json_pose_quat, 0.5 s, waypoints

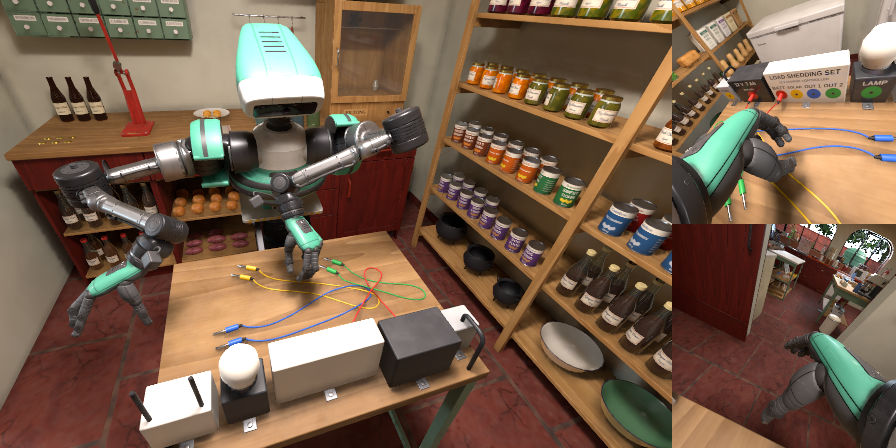R 477 -416 105, 31 -14 -94, 5 -98 17, 96, tips 15 -12 123, 21 106 124, 4 106 125, -13 107 122, -28 104 102. L 423 -28 105, 18 -24 -95, -82 -57 -1, 23, tips 15 -27 124, 24 -66 125, 6 -66 125, -10 -40 66, -22 -39 60. Base. Camera 980 -132 658, -77 28 -58, 30 95 5
{"right": {"position": [0.477, -0.416, 0.105], "rotation": [0.079, 0.984, 0.039, 0.156], "gripper": 0.096, "thumb": [0.015, -0.012, 0.123], "index": [0.021, 0.106, 0.124], "middle": [0.004, 0.106, 0.125], "ring": [-0.013, 0.107, 0.122], "little": [-0.028, 0.104, 0.102]}, "left": {"position": [0.423, -0.028, 0.105], "rotation": [0.064, 0.876, -0.458, 0.136], "gripper": 0.023, "thumb": [0.015, -0.027, 0.124], "index": [0.024, -0.066, 0.125], "middle": [0.006, -0.066, 0.125], "ring": [-0.010, -0.040, 0.066], "little": [-0.022, -0.039, 0.060]}, "base": [0.000, 0.000, 0.000]}

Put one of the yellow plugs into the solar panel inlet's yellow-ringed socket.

{"right": {"position": [0.477, -0.415, 0.105]}, "left": {"position": [0.351, -0.093, 0.077], "rotation": [0.015, 0.684, -0.718, 0.128], "gripper": 0.024, "thumb": [0.015, -0.028, 0.124], "index": [0.024, -0.065, 0.125]}, "base": [0.000, 0.000, 0.001]}
